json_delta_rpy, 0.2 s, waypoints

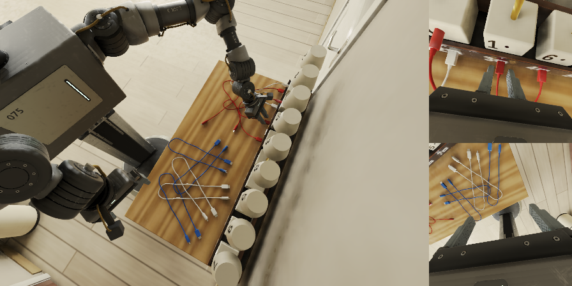R 456 -31 1210, 0 0 -100, 0 -100 0, 110. L 535 558 898, 59 16 -79, 26 -97 0, 27. Camera 668 110 1728, -26 23 -94, 74 67 -4

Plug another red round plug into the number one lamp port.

{"right": {"position": {"x": -1.2, "y": 0.4, "z": 1.0}, "rotation": {"roll": 0.0, "pitch": 0.0, "yaw": 0.1}}, "left": {"position": {"x": -36.6, "y": -19.3, "z": 40.0}, "rotation": {"roll": 0.2, "pitch": -0.7, "yaw": -20.8}}}
